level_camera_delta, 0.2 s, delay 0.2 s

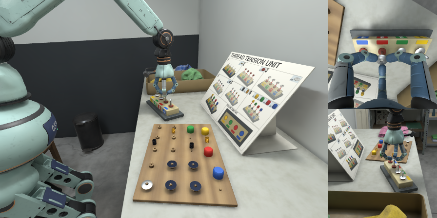R -5 268 734, 0 100 0, 8 0 100, 21, tips 0 -20 132, 16 8 132, -15 9 132. Camera 1118, -2 43 90, 100 5 0

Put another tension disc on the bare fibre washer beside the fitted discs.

R501510501500500500486t500503498i497497498m503498498
